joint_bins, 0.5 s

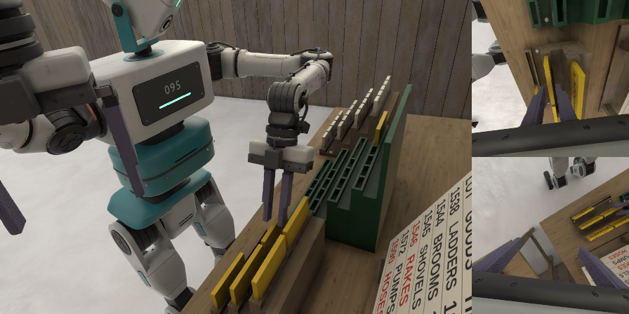R joints 147 57 -114 91 -59 114 -114, 390 -352 401, 0 0 -100, 52 86 0, 128. L joints 85 24 -83 103 87 -76 -4, 434 -25 138, 5 -34 -94, 99 14 0, 24. Torso joints 353. Base. Camera 740 -437 612, -59 62 -52, 77 63 -13

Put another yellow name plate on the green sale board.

128 128 128 128 128 128 128 255 121 128 123 127 120 134 127 0 128 128 128 128
